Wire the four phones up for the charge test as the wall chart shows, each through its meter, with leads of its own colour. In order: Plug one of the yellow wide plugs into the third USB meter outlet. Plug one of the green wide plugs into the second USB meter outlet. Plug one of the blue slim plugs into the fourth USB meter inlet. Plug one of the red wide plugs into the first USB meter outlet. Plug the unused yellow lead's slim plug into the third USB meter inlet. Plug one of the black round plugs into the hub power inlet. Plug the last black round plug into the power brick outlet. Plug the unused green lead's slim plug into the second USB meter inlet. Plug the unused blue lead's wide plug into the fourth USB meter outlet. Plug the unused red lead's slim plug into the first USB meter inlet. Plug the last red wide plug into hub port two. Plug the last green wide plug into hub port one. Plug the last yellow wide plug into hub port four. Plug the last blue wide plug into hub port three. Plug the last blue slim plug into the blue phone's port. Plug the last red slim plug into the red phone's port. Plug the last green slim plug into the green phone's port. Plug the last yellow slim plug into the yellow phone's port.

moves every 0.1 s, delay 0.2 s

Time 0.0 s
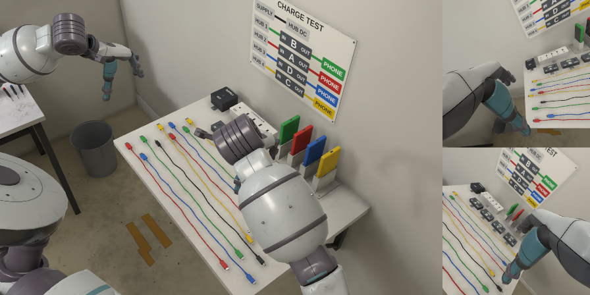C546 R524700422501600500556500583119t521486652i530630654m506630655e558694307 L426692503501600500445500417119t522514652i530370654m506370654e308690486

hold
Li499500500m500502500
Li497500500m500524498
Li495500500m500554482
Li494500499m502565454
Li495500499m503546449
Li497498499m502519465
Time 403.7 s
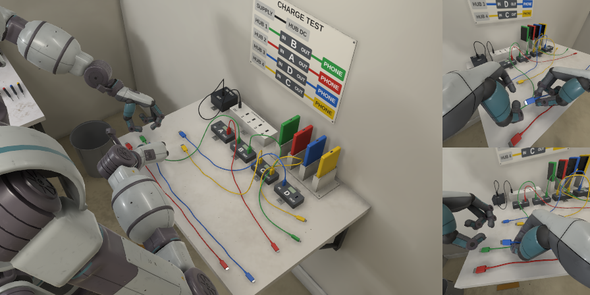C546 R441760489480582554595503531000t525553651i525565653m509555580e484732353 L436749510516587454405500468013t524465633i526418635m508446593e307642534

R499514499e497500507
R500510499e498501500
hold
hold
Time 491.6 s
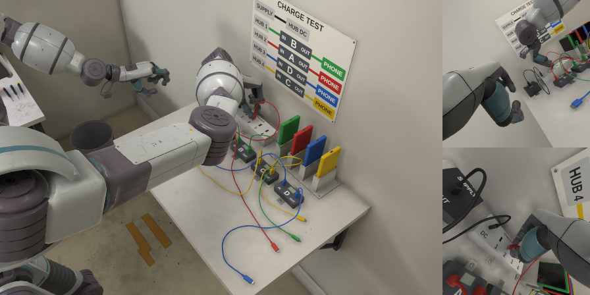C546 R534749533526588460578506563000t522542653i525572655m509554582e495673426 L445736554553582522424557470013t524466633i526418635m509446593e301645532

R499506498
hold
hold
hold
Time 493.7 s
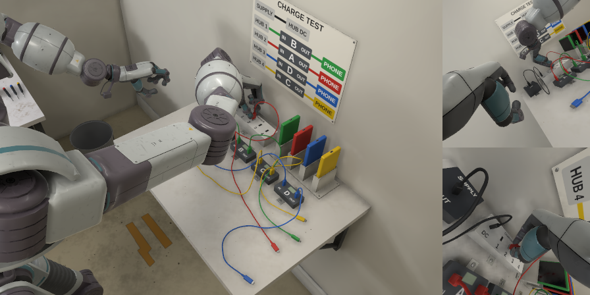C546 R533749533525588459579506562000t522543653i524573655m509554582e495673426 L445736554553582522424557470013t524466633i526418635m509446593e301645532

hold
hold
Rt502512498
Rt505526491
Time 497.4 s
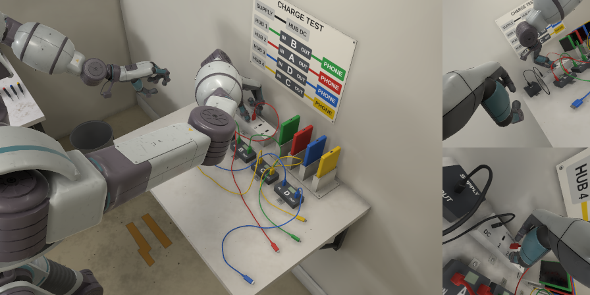C546 R532750533525588459578507562019t522531653i523587655m509554589e494673426 L446736554553582522424557470013t524466633i526418635m509446593e301645532

R485459514
R478455508502500501500e509480500
R471461497504501503500e520486488
R466475481508501505500e531501471
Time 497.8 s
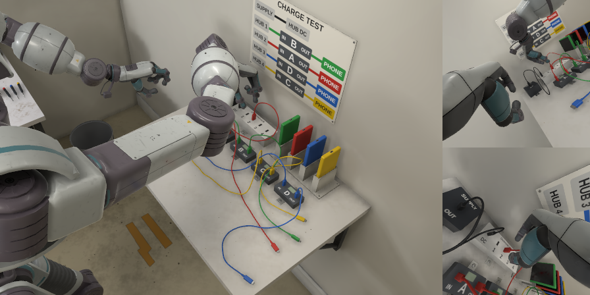C546 R526735538525588460578506562020t522530653i523586655m509555593e495666429 L445736554553582522424557470013t524466633i526418635m509446593e301645532

R462489468512502507500e535516457
R461497460513502509500e534524450
R459500459513502509500e528526451
R457501459513502509500e521528453
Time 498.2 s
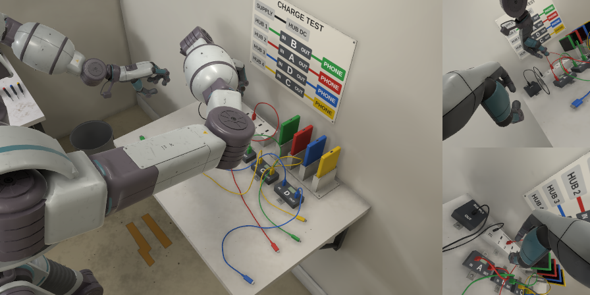C546 R511727528517595475579502562020t522530653i523586655m509555593e508670413 L446736554553582522424557470013t524466633i526418635m509446593e301645532

R457501459513502509500e516528454
R460501461512502509500e511527457
R464503465511502509500e507525463
R477502478507502506500
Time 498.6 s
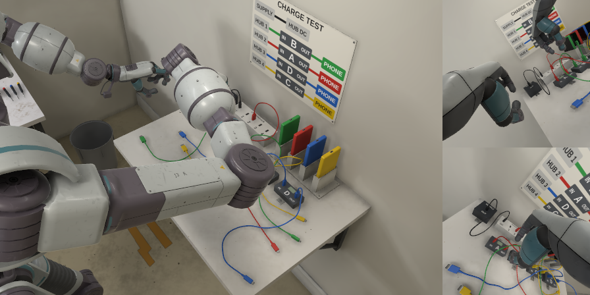C546 R493727513506600494580499560020t522530653i523586655m509555593e516681395 L445736554553582522424557470013t524466633i526418635m509446593e301645532

R490502491
hold
hold
hold
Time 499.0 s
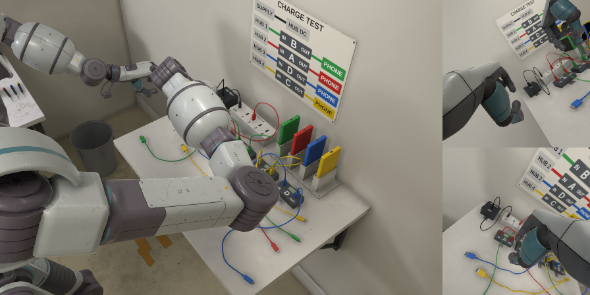C546 R487728507501600500581499559020t522530653i523586655m509555593e517685388 L446736554553582522424557470013t524466633i526418635m509446593e301645532

hold
hold
hold
R495501497502504507500t500501500 L494507489497498505500i500501500
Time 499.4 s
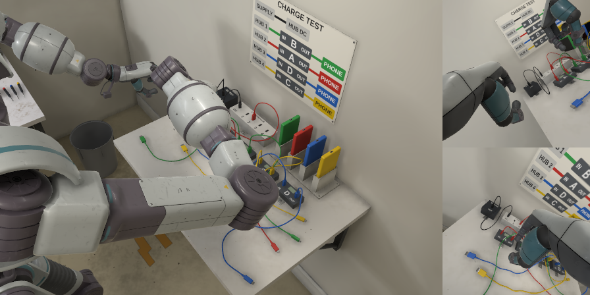C546 R487728507501600500581500559020t522530653i523586655m509555593e516685389 L445736554553582522424557470013t524466633i526418635m509446593e301645532

R490501495503508513500t500504500i500496500 L488514476494496511500
R488502492504510517500t500507499i500493499m500500499 L485518467493496515500t500497499i500503499m500500498
R488500492504510517500t499500500i499500500m500499500 L485518465493496516500t500498500i500501500m500499500
R488502492504510517500t500500501i500500501 L483519465492495517500t500498500i500502500m500500499
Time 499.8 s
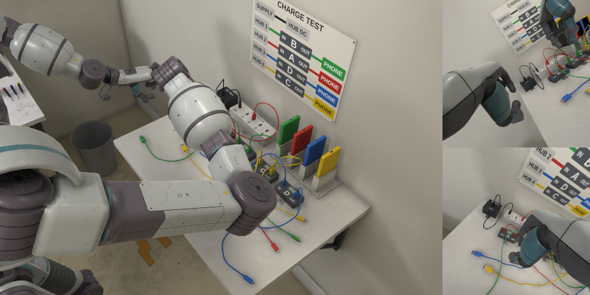C546 R484728506489599503584508553017t522532653i523584655m509555593e516688387 L442740548544588519420548464012t524465633i526419635m509446593e301644531

R488502493504510516500t501508498i501491498m500500499e494518485 L483520466491495517500t500501501i500500501m500500501
R488503493504510516500t500500501i500499500m500501500e494518484 L483520467491496517500t500499500i500501500
R488502493505510517500t500499500m500500501e492519484 L484520467492496517500t499500500i500499500
R487502493504510517500 L485519467492496516500
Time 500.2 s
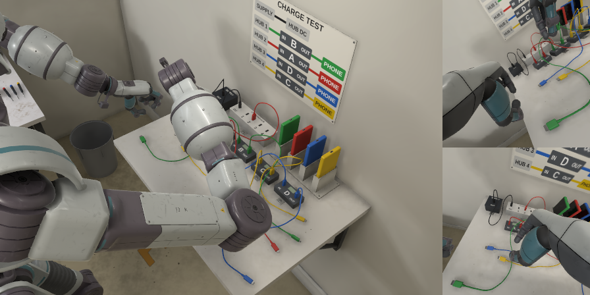C546 R478728503467594512587525542008t522537652i524578654m509554592e513696381 L434748533522597510414525454010t525464633i526420635m509446592e302644532

R487502493504510517500 L487516472493496514500
R487502493504510517500t500499500 L492510483496498509500
R487504492504510517500
R487503492505510517500
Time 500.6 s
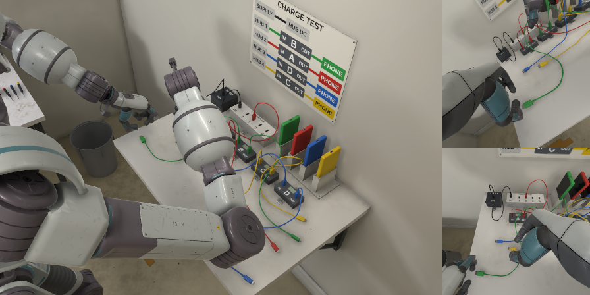C546 R472729501449582524584544532013t521534653i523582655m509554593e509705375 L428756521502600501414502449010t524463633i526420635m509446593e306646534

R486503492505510517500
R486503492504510517500
R486503492504510516500
R486504493504510516500e483520479
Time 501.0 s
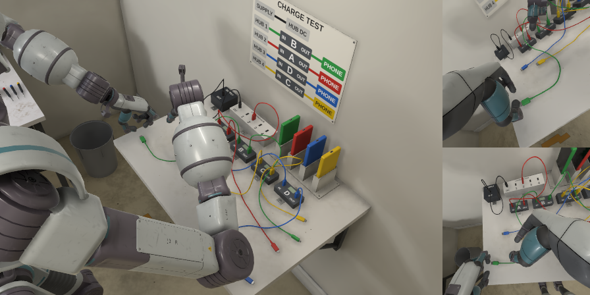C546 R465729498434564539574563522014t521534653i523582655m509554593e501717364 L428756520501600500414501449010t524463633i526420635m509446593e307646534

R485503493504510517500
R486503492505510517500
R486504492504509516500
R491503495503506510500
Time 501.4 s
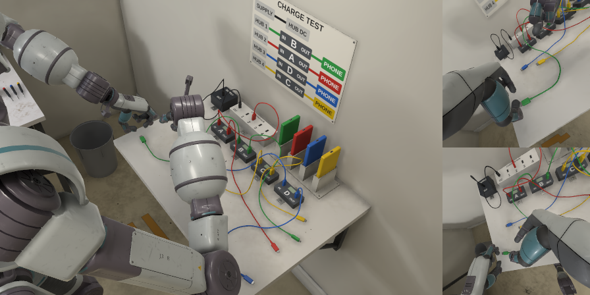C546 R459730496428548550562576517014t521534653i523582655m509554593e495723358 L428756520501600500414501449010t524463633i526420635m509446593e307646534

hold
R500500500
hold
hold
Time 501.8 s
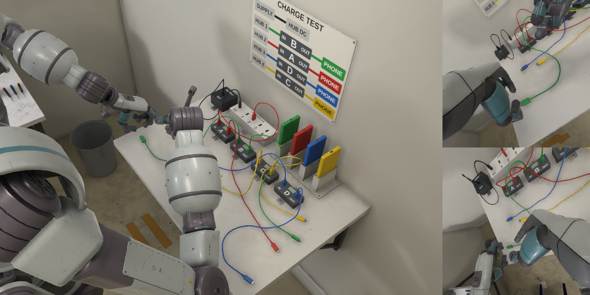C546 R456730495427537557554582516014t521534653i523582655m509554593e489729352 L428756520501600501414501449010t524463633i526420635m509446593e307646534

hold
R496502500504499494500 L499512500e507501503
R492504500507498488500 L499523501500500501500e511506504
R489506499509497484500 L500527501
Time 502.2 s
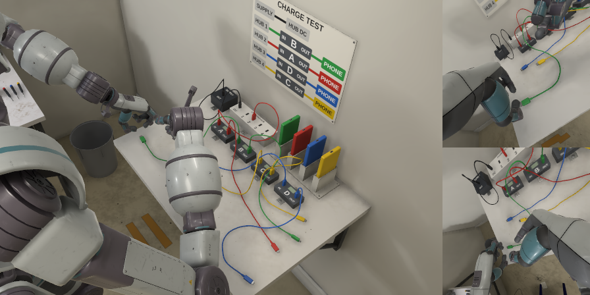C546 R456730495427537557555582516014t521534653i523582655m509554593e489729352 L428756520501600501414501449010t524463633i526420635m509446593e307646534

R490504500510497484500 L500523501
R489505499510497484500 L500517500
R490505499510498484500 L500511500
R490505499510498484500e494505488 L499506500
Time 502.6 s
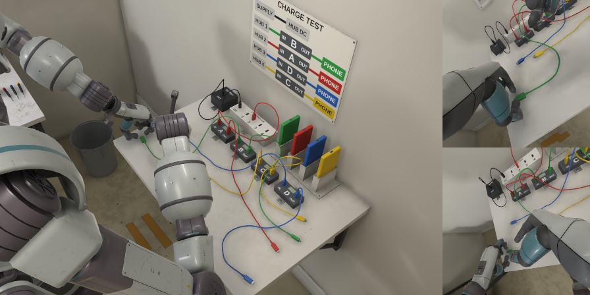C546 R452733495434546559572563530014t521534653i523582655m509554593e487730347 L427767520500600500414500449010t524463633i526420635m509446593e312650536

R489506499510497484500e494505488
R489505499510497484500e492506488
R489505499510498485500e489507488
R490506499510498485500
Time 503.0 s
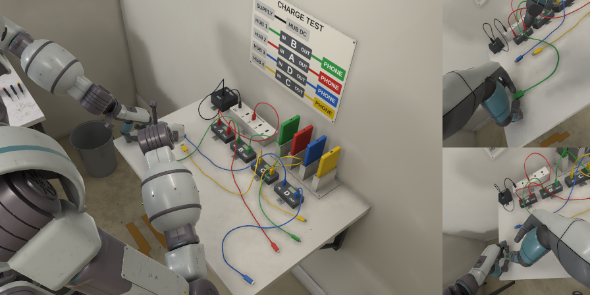C546 R448735495443552563582540541014t521534653i523582655m509554593e484732343 L427769520500600500414500449010t524463633i526420635m509446593e312651536

R490506499510497484500
R490506499510497484500
R490505499509498486500
R493504499506499491500e491505492
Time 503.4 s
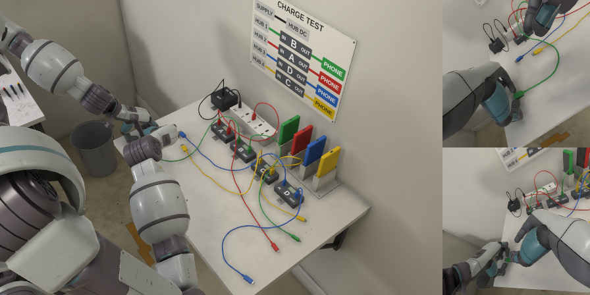C546 R444737494452555568586515548014t521534653i523582655m509554593e480735338 L427769520500600500414500449010t524463633i526420635m509446593e312651536

hold
R500501500
hold
hold
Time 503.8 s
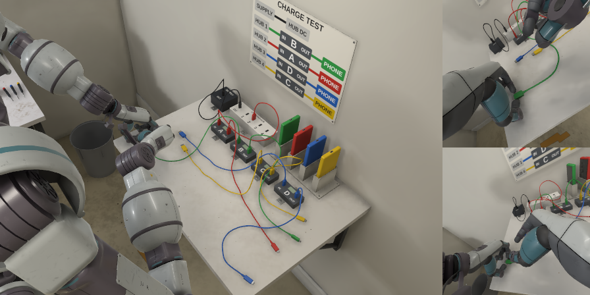C546 R442738494456555571587505550014t521534653i523582655m509554593e478736336 L427769520500600501414500449010t524463633i526420635m509446593e312651536

L500500500
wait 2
Lt500497500i500503500
Lt500496500i500504500
Lt500496500i500504500
Li500504500
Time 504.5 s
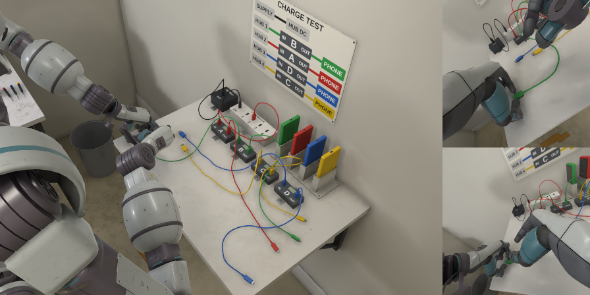C546 R443738494456555571587505550014t521534653i523582655m509554593e477736336 L427769520500600501414500449007t524461633i526422635m509446593e312651536

Lt500498500i500504500
Lt500498500i500505500
Lt500502500i500501500
Lt501499499i501502499m500500499
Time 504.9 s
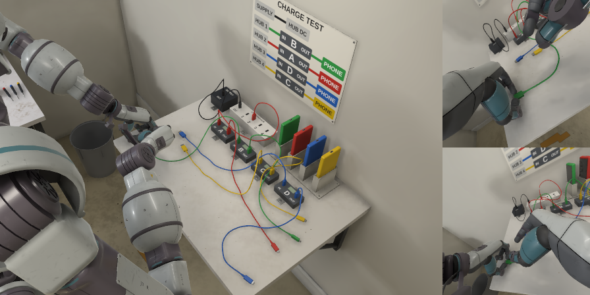C546 R443738494456555571587505550014t521534653i523582655m509554593e477736336 L427769520500600501414500449002t524459633i527426635m509446593e312651536

Lt501495497i501505497m500501496
Lt501492496i501506496
L500497500t501493497m500500496
L501493500t501492497i501507497m500500496
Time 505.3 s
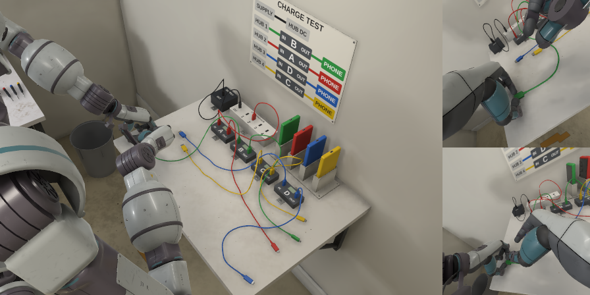C546 R443738494456555571587505550014t521534653i523582655m509554593e477736336 L427769520500600501414500449001t524458632i527427635m509446590e312651536

L501489499497500498500m500500496
L500488499491500495500m500500496
R496507506 L500488499487501493500m500500496
R489521516 L500489499486501492500
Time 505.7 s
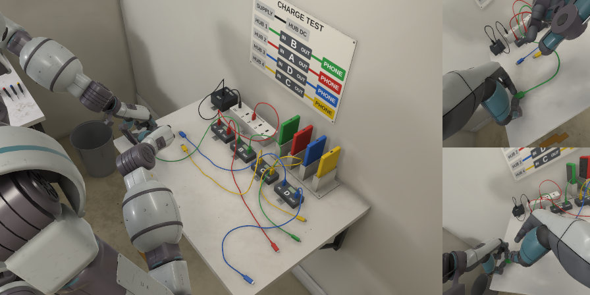C546 R443738494456555571587505550014t521534653i523582655m509554593e477736336 L428766520501600498414500449001t524458633i527427635m509446585e311650535

R485530523500501500500e478512517 L500489499486501491500m500500497
R485530523e478511517 L500489499485500491500
R489521517e483507513 L501491500488500493500m500499498
R494511508e491504506 L501495500
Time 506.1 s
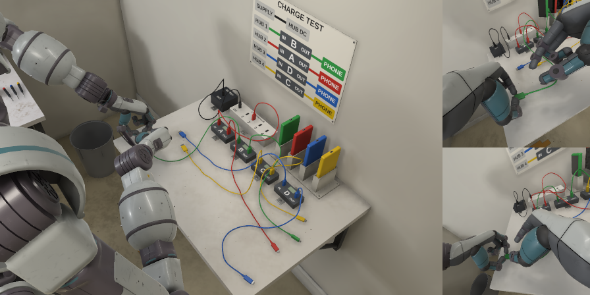C546 R439747501456555571587505549014t521534653i523582655m509554593e472739340 L428761519513597479414500450001t524458633i527427635m509446581e305646533

Re497501502 L500499499498500499500m500498499
L500500499
hold
hold
